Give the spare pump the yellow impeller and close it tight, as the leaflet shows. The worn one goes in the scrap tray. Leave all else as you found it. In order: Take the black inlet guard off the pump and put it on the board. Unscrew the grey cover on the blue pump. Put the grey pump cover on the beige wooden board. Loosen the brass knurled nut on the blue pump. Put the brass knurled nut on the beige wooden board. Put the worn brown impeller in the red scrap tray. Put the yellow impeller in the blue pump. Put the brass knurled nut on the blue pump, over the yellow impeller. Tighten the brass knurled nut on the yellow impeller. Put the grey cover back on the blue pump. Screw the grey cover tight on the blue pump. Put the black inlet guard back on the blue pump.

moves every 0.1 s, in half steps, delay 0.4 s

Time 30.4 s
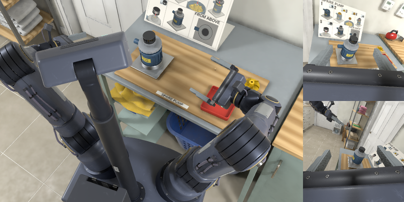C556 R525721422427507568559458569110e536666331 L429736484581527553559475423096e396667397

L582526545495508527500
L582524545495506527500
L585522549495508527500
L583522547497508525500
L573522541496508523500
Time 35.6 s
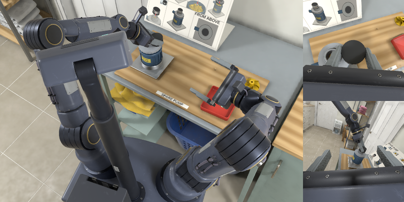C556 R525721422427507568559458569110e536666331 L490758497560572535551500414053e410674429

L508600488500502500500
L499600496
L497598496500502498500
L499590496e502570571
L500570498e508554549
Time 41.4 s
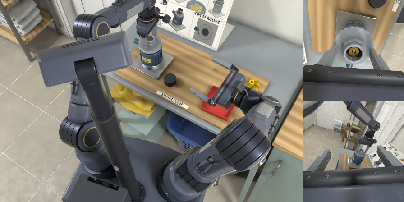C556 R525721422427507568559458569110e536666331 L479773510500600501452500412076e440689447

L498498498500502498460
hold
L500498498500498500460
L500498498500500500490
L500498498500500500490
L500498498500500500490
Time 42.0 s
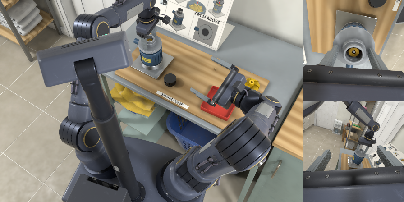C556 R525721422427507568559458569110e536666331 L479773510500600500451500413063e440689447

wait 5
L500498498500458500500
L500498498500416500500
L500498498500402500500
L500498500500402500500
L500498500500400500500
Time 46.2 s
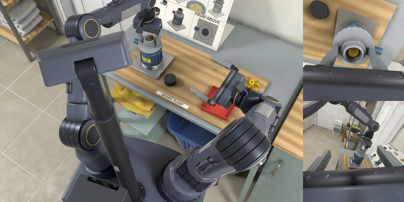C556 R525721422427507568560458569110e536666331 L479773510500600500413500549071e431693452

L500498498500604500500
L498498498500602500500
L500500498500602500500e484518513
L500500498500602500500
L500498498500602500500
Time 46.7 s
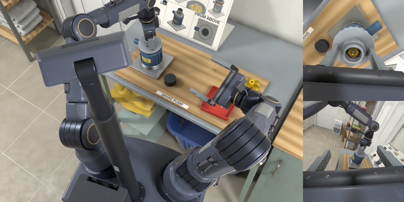C556 R525721422427507568559458569110e536666331 L479773510500600500492500600071e427696454

L500498498500602500500
L498498498500602500500
L498498498500604500500
L500498498500598498500
L500500498500556498500
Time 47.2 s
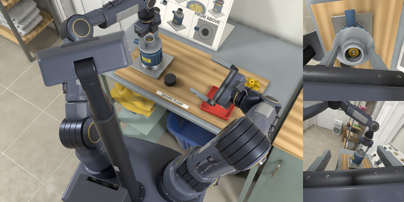C556 R525721422427507568559458569110e536666331 L479773510500600500578500563071e423699457

L498500498502520500500
L500498498
L500498498500500500460
L500498498500500500460
L500498498500500500460
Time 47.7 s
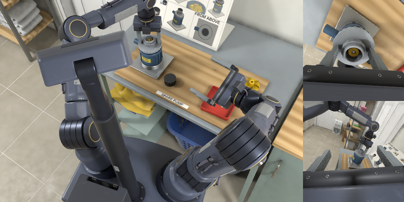C556 R525721422427507568559458569110e536666331 L479773510500600499599500484070e421702459

L500498498500498500460
L498498498500498500460
L498498498500500500490
L498498498500500500490
L498498498500500500490
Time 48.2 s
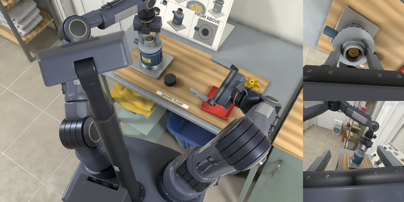C556 R525721422427507568559458569110e536666331 L479773510500600500598500482054e421702459

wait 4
L498498498500456500500e502502500
L498498498500414500500
L498498498500400500500
L500498498500398500500
L500498498500398500500
L500498498500398500500
L500498498500398500500
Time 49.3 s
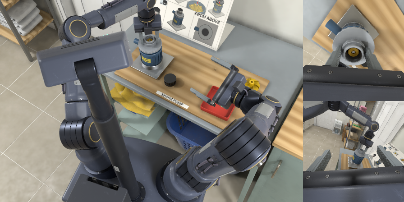C556 R525721422427507568560458569110e536667331 L479773510500600500599500515054e421702458

L500498498500398500500
L500498498500398500500
L500498498500398500500e511492496
L500498498500400500500
L498498498500398500500
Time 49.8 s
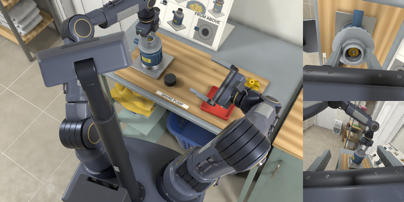C556 R525721422427507568559458569110e536667331 L479773510500600500543500590054e425698456

L498498498500396500500
L498498498500396500500
L500500498500396500500
L500500498500398500500
L498500498500400500500
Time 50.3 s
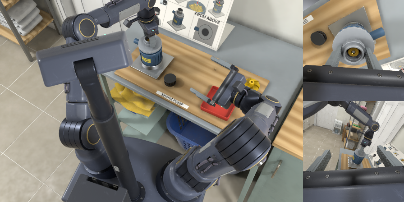C556 R525721422427507568559458569110e536666331 L479773510500600500450500586054e429694453

L498500498500400500500
L498500498500396500500
L498500498500398500500e515498495
L498500498500398500500
L498500498500400500500
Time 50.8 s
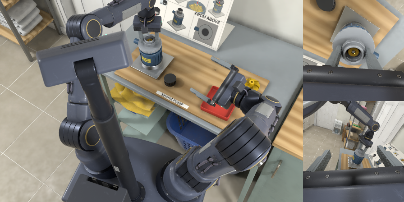C556 R525721422427507568559458569110e536666331 L479773510500600500400500507054e434691450

L498500498500398500500
L498500498500398500500
L498500498500398500500
L498500498500400500500
L498500498500398500500
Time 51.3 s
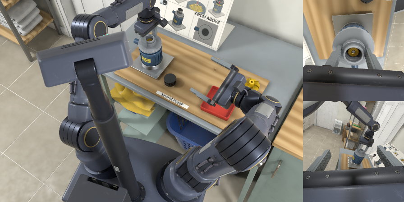C556 R525721422427507568560458569110e536666331 L479773510500600500439500421054e438689447

L498500498500398500500
L498500498500398500500
L498500498500406500516e517502495
L498500498500440500500
hold
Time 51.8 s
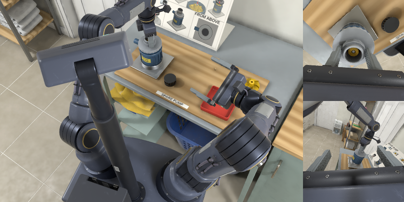C556 R525721422427507568560458569110e536666331 L479772510500600500532500405054e445688444

hold
hold
L500498498500500500500
hold
hold
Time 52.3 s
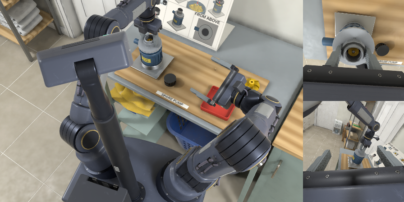C556 R525721422427507568560458569110e536667331 L479772510500600500583500444054e448688443

L500498498500544500500
L500498498500586500500
L498498498500600500500
L498498498500602498500
L498498498500602498500
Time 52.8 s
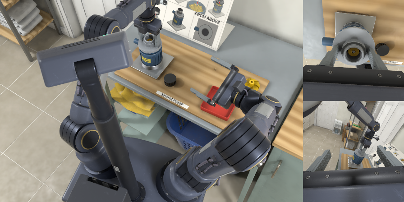C556 R525721422427507568559458569110e536667331 L479773510500600500581500441070e448688443

L498500498500600500500
L498500498500600500500
L498498498500602500500
L498498498500602500500
L500498498500600500500
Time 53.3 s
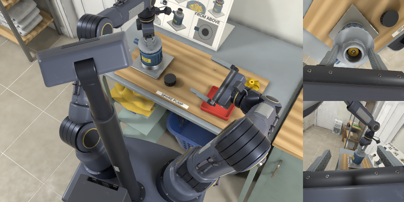C556 R525721422427507568559458569110e536667331 L479773510500600500498500400070e443689445

L500498498500602500500e476510515
L498498498500602500500
L498500498500600500500
L500500498500602500500
L500498498500600500500
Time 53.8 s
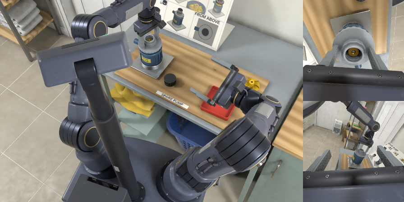C556 R525721422427507568559458569110e536667331 L479773510500600500416500445070e438690448

L500498498500602500500
L500498498500602500500
L498500498500600500500
L498498498500600500500
L500498498500600500500
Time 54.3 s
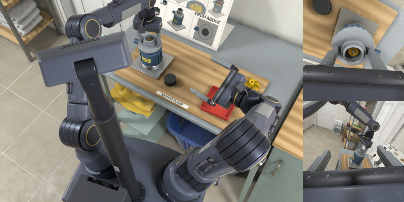C556 R525721422427507568559458569110e536667331 L479772510500600500407500538070e432692451

L500498498500600500500
L498500498500602500500e482518514
L498500498500602500500
L498500498500602500500
L500498498500600500500
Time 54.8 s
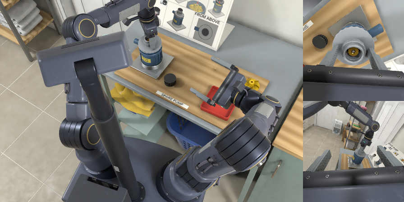C556 R525721422427507568559458569110e536667331 L479772510500600500479500598070e428695453

L500498498500602500500
L500498498500600500500
L500498498500600500500
L500500498500600500500
L498500498500594498500
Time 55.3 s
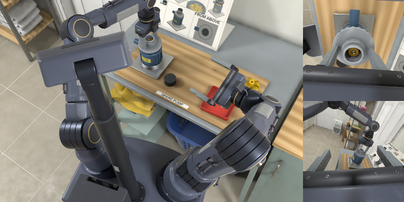C556 R525721422427507568559458569110e536667331 L479773510500600500569500573070e424699456

L498498498500558498500
L500498498502520500500
hold
L500498498500500500460
L498498498500500500460
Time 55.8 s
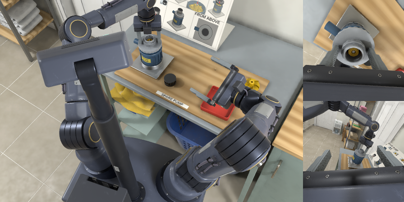C556 R525721422427507568559458569110e536667331 L479773510500600499600500492070e421702459

L498498498500500500460e497506505
hold
L500500498500500500460
L498500498500500500490
L498500498500500500490
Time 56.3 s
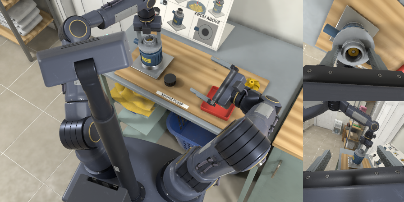C556 R525721422427507568559458569110e536667331 L479773510500600500599500488063e421702459

L498500498500500500490
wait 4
L500500498500454500500
L500500498500408500500
L500500498500392500500
L498500498500392500500
L498500498500392500500
L500500498500392500500
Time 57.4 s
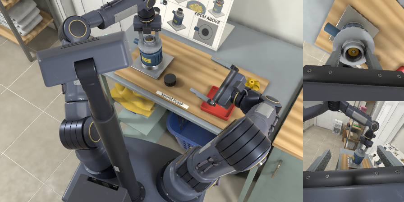C556 R525721422427507568559458569110e536666331 L479772510500600500600500501054e421702459

L500500498500392500500e511492494
L500500498500392500500
L500500498500392500500
L500500498500392500500
L500500498500392500500
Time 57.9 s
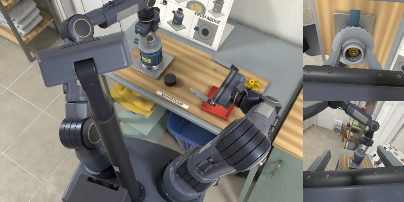C556 R525721422427507568559458569110e536666331 L479772510500600500551500586054e425698456

L500500498500394500500
L500500498500396500500
L498500498500392500500
L498500498500392500500
L498500498500394500500
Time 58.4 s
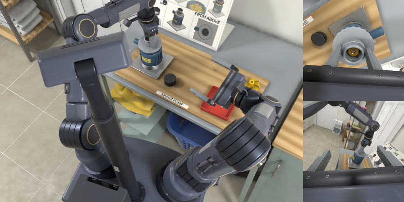C556 R525721422427507568559458569110e536666331 L479772510500600500451500587054e429694453

L498500498500394500500e513496495
L498500498500392500500
L498500498500392500500
L498500498500394500500
L498500498500392500500
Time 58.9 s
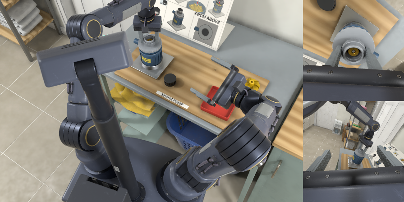C556 R525721422427507568560458569110e536666331 L479772510500600500400500505054e434691450

L498500498500394500500
L498500498500392500500
L498498498500392500500
L498496498500394500500
L498496498500394500500
